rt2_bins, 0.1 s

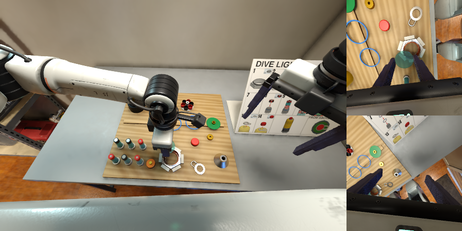R 301 -265 1021, 0 0 -100, -78 -63 0, 128. L 330 12 878, 1 0 -100, -99 13 -1, 54. Base. Head -2 55. Camera 142 -3 1327, 57 -2 -82, -4 -100 0

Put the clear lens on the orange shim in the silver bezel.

0 128 128 128 128 128 128 0 121 125 124 128 128 128 167 128 128 128 128 128
